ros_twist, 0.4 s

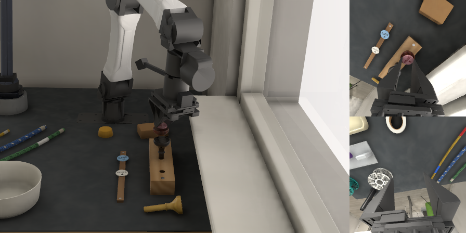R 399 -296 127, 2 1 -100, 2 100 1, 75. L 296 426 102, -7 -6 -100, -46 89 -2, 27. Camera 1426 370 628, -91 7 -41, 6 100 4

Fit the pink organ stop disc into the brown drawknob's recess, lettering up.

right_twist: {linear: {x: 0.000, y: 0.000, z: 0.000}, angular: {x: 0.00, y: 0.00, z: 0.00}}
right_gripper: {position: 0.075}
left_twist: {linear: {x: 0.000, y: 0.000, z: -0.014}, angular: {x: 0.00, y: 0.00, z: 0.00}}
left_gripper: {position: 0.017}
